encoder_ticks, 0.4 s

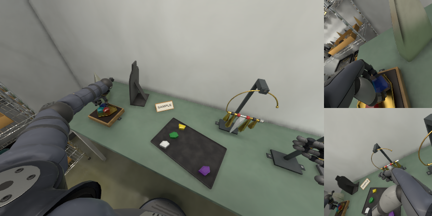R joints -33 45 65 142 -72 65 -114, 334 -279 355, 20 94 -28, 95 -26 -16, 96, tips 15 -12 123, 21 106 124, 4 106 125, -13 107 122, -28 104 102. L joints 65 54 -71 50 43 -86 102, 556 633 65, 0 0 -100, 22 -97 0, 23, tips 15 -20 124, 15 -72 125, 7 -45 66, -10 -41 59, -21 -41 53. Torso joints 833. Base. Camera 127 25 618, 68 22 -70, 31 -95 0
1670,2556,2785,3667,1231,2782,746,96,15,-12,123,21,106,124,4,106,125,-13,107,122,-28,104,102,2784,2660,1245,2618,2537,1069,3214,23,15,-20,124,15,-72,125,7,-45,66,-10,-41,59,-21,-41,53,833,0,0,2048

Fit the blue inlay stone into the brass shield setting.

1671,2556,2785,3667,1231,2782,746,96,15,-12,123,21,106,124,4,106,125,-13,107,122,-28,104,102,2785,2657,1245,2610,2537,1073,3211,30,15,-16,125,15,-76,125,7,-44,67,-10,-41,59,-21,-41,53,833,0,0,2048
